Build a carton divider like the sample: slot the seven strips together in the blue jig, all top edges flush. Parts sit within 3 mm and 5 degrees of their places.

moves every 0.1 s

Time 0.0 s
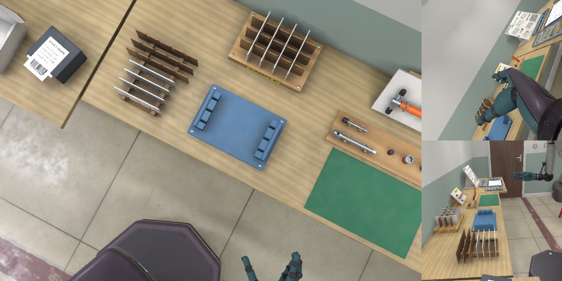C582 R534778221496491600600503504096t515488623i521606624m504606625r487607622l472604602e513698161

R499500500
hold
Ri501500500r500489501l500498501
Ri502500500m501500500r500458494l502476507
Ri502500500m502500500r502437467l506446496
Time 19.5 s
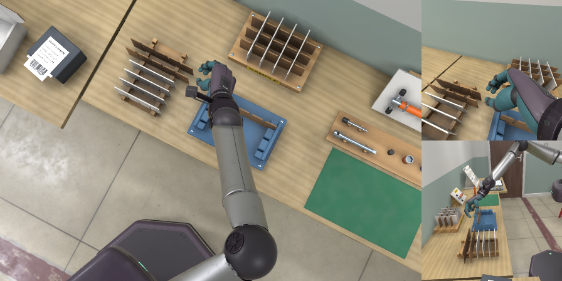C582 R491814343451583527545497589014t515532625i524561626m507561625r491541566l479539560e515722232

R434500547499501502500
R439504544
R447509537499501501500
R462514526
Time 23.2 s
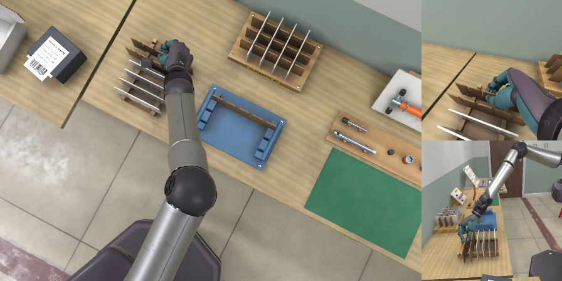C582 R464830362450582526547500588000t515539624i524554625m506554625r490541564l479539558e490731257

R500489499m500499500r500500497
R500478499t500503499
R500467498m500498499l501500499
R504456495
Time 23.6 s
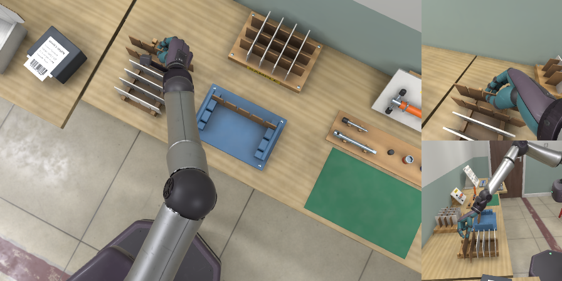C582 R464823362450582527547500588000t515538624i524553625m506554625r490540562l479539556e490727256

R510448490
R522451478500500501500
R537464464501500501500
R549480452501501501500
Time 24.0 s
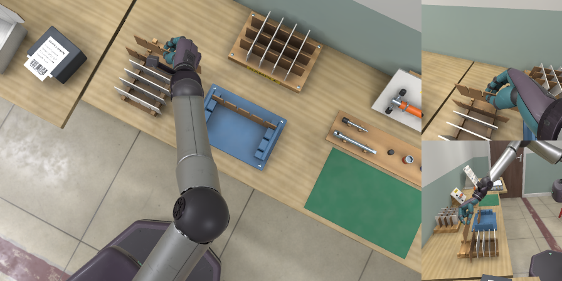C582 R470809356450582527547500588000t515538624i524553625m506554625r490540562l479539556e496716246

R555491447501501501500
R556497445501501502500
R556499445501501502500
R557499445501501502500e556518434
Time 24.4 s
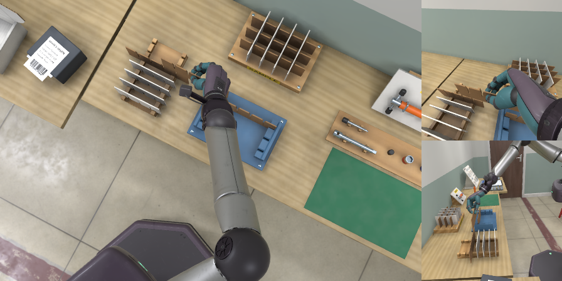C582 R492807336449581529549500587000t515538624i524553625m506554625r490540562l479539556e513714228

R557499445501501501500e552523430
R556500446501501501500e547529428
R554503448502501501500
R547509454501501502500
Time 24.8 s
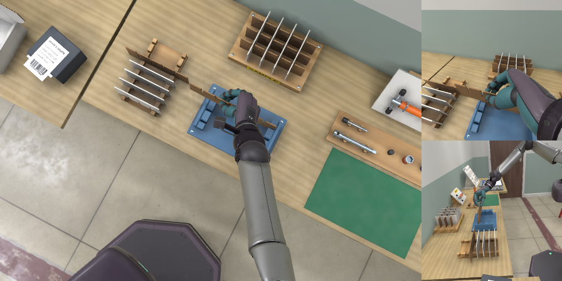C582 R511808319449580531550499586000t515538624i524553625m506554625r490540562l479539556e529722205

R537517463
R525521475
R513521486
R505517494
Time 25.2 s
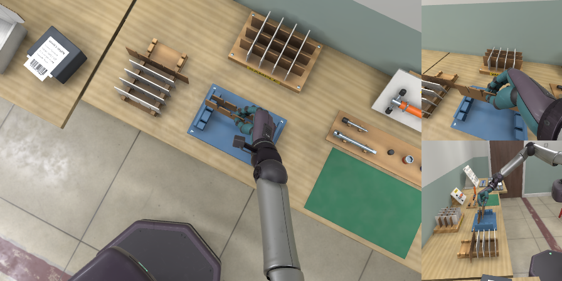C582 R519815311447579531551500586000t515538624i524553625m506554625r490540562l479539556e536733192

R501512498
R500507499
hold
hold
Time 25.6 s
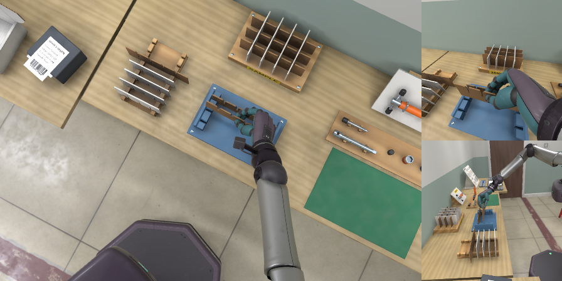C582 R519817311448579531551500586000t515538624i524553625m506554625r490540562l479539556e537735192

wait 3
R499499500501500500500
R499500500
hold
hold
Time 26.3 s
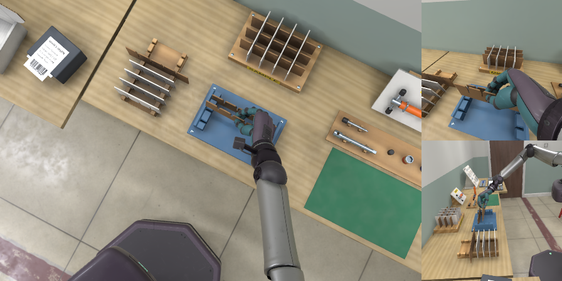C582 R519818311447579532551499586000t515538624i524553625m506554625r490540562l479539556e537736192

hold
R499500499499500500500
R499502499498499500500
R499504499
R499507499
